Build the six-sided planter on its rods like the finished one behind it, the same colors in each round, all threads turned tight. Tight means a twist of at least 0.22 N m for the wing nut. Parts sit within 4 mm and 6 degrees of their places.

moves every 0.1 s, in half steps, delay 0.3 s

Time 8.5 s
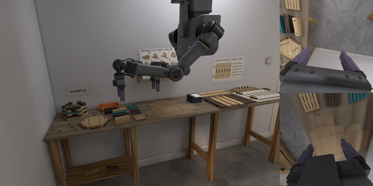C516 R530599617500600500473500596094e605564664 L465582514500600500526500404094e553545522

hold
L500500498
L500500492498500501500
L498502481493502504500
L497504470488502507500
L497504460486504509500
L498504450483506510500
L498504442478508513500
L498504438474512514500
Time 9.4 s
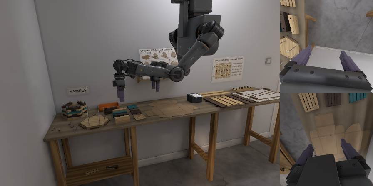C516 R530599617500600500473500596094e605564664 L465583510497600495526496403094e555546520

L502504439472514516500
L504502441472518516500
L507504444472522516500
L508504449470524513500
L513504454471528511500e550498428
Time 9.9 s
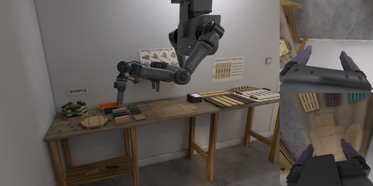C516 R530599617500600500473500596094e605564664 L464584494483595474518477404094e562550508

L519504457473530510500
L526508461473530508500
L530514468474532506500
L541522477477536501500e561470424
L551530484481538495500e563464427
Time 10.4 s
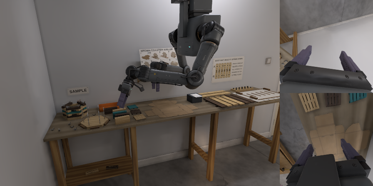C516 R530599617500600500473500596094e605564664 L467585481464583457502455411094e576551490

L566542491483538492500e566460430
L581552497486540488500e569454434
L595558498490540483500e568446438
L609562501493538480500e567440444
L623562503497534477500e565436450
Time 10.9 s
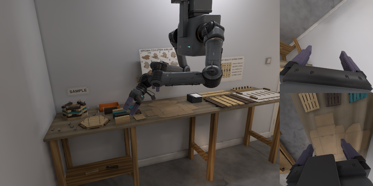C516 R530599617500600500473500596094e605564664 L480592474447572455471435429094e593542469

L639562504500532473500e562432455
L647558502505528470500e559430461
L656550502507524469500e555428468
L660540503507522469500e550426473
L659530505509518469500e544428480
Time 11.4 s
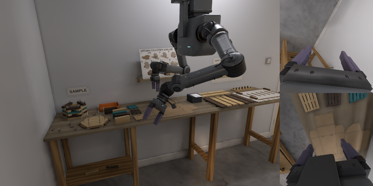C516 R530599617500600500473500596094e605564664 L508607474448579468440439447094e612525453

L655520506511514470500e541430485
L649510507513510470500e533432489
L640504507513508472500
L626496508510506476500
L613490509509502478500
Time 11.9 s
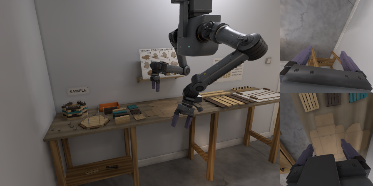C516 R530599617500600500473500596094e605564664 L556619476470594485415467460094e625505447

L599488509511500480500
L580486509508500483500
L564488509505500487500
L546490507504500491500
L530494503503500495500
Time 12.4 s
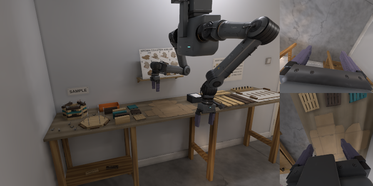C516 R530599617500600500473500596094e605564664 L591617478492600496408491462094e632489446

L514498501503500497500
hold
hold
hold
hold
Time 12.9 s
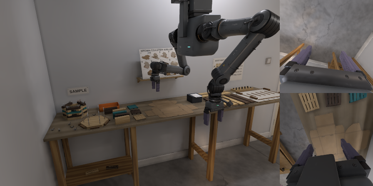C516 R530599617500600500473500596094e605564664 L602615479500600500408500461094e634484446

B500501497
B501502491
B502503484
B503504478
B503505473
B504506467
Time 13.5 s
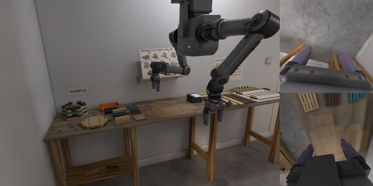C516 R531599617500600500475500597094e606564664 L601615479500600500407500462094e632484445

B505507461
B506509455
B506510450
B507510445
B508511440
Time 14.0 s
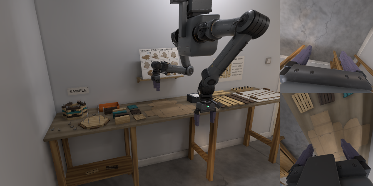C516 R533599623500600500486500599094e613564660 L587615477500600500404500473094e614484440

B508512436
B508512433
B509513429
B510514426
B510514423
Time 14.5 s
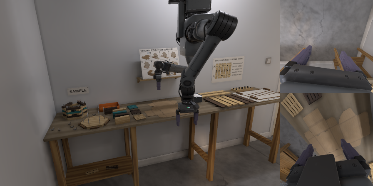C516 R539599631500600500508500600094e626564650 L560615477500600500400500495094e578484435

B510514421
B510514419
B511515419
B511515418
B511515417
